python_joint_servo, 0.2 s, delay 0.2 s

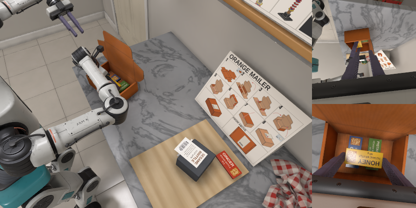R joints 77 12 -82 93 -123 92 78, 517 3 860, 36 -1 -93, 0 -100 1, 114. L joints 90 50 -86 49 -38 92 93, 567 275 1006, 0 -82 -58, 100 1 0, 30. Torso joints 314. Base. Camera 148 -666 1694, 42 39 -82, 67 -74 0
right.servo_j([1.351, 0.208, -1.429, 1.620, -2.142, 1.609, 1.363])
right.gripper.move(0.114)
left.servo_j([1.574, 0.865, -1.508, 0.862, -0.655, 1.600, 1.615])
left.gripper.move(0.030)
torso.move(0.314)
base.move(0.000, 0.000, 0.000)

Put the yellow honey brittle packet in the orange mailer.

right.servo_j([1.307, 0.213, -1.459, 1.596, -2.179, 1.550, 1.348])
right.gripper.move(0.104)
